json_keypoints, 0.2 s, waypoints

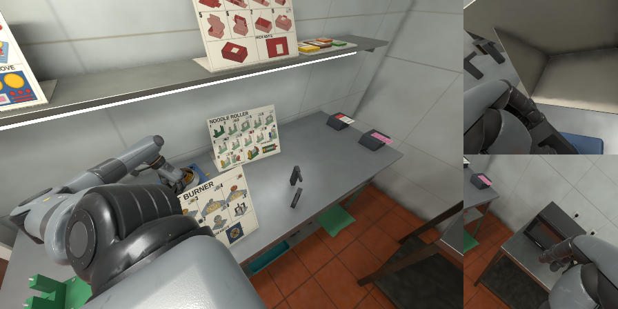R 511 -329 586, 0 0 -100, 100 0 0, 96, tips 17 -13 122, 29 106 123, 6 107 125, -18 107 121. L 166 592 117, -8 -4 -100, -69 73 2, 14, tips 18 -30 123, 25 -60 125, 6 -60 124, -14 -43 57. Base. Head 54 43. Camera 99 68 767, 43 60 -68, 81 -58 0
{"right": {"points": [510.7, -329.2, 706.2, 452.7, -329.4, 586.2, 568.7, -329.3, 586.2], "thumb": [16.8, -12.7, 121.9], "index": [29.1, 106.0, 123.5], "middle": [5.6, 107.0, 124.6], "ring": [-18.0, 106.8, 121.1]}, "left": {"points": [175.7, 597.3, 236.5, 154.5, 604.3, 117.4, 177.6, 579.9, 116.6], "thumb": [17.8, -29.8, 123.2], "index": [24.7, -60.1, 124.8], "middle": [5.6, -59.7, 124.2], "ring": [-13.5, -42.7, 56.6]}, "base": [0.0, 0.0, 0.000], "head": [0.951, 0.749]}

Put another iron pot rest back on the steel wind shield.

{"right": {"points": [510.5, -330.0, 706.1, 452.5, -330.1, 586.1, 568.5, -330.0, 586.1]}, "left": {"points": [175.5, 596.5, 237.8, 158.9, 598.8, 118.6, 172.6, 584.3, 118.0], "thumb": [17.8, -33.8, 121.7], "index": [24.7, -58.2, 123.8], "middle": [5.6, -58.2, 123.2], "ring": [-13.4, -42.8, 56.5]}, "base": [0.0, 0.1, 0.000]}
